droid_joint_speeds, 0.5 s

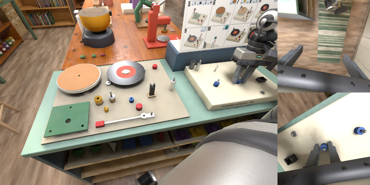R joints 87 109 -91 95 -86 95 -159, 213 -581 56, -14 10 -98, 59 81 0, 24. L joints 137 85 -107 125 111 -111 103, 290 350 209, -1 0 -100, -87 50 0, 110. Torso joints 326. Base. Head -32 48. Camera 107 -42 397, 57 -35 -74, -53 -85 0

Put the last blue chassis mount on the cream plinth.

[0.12, -0.01, 0.24, 0.16, 0.03, 0.32, 0.19, 0.74, 0.00, 0.00, 0.00, 0.00, 0.00, 0.00, 0.00, 0.00, -0.002, 0.000, 0.000, 0.000, 0.00, 0.00]
